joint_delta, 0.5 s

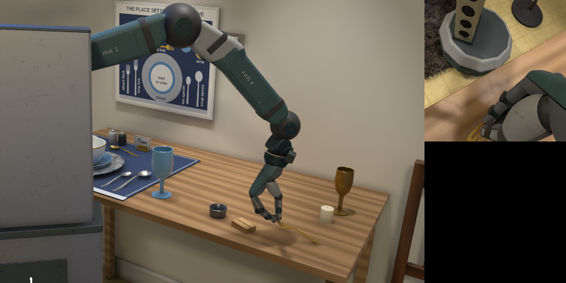R joints 92 61 75 54 -155, 20 -572 64, -28 -40 -87, 36 80 -48, 0, tips 15 40 124, 21 52 125, 5 53 124. Torso joints 668. Base. Camera -966 -99 583, 92 -27 -29, -27 -96 6

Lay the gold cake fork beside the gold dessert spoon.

R499476511511501500t502517493i499490495m499496499 B500500500
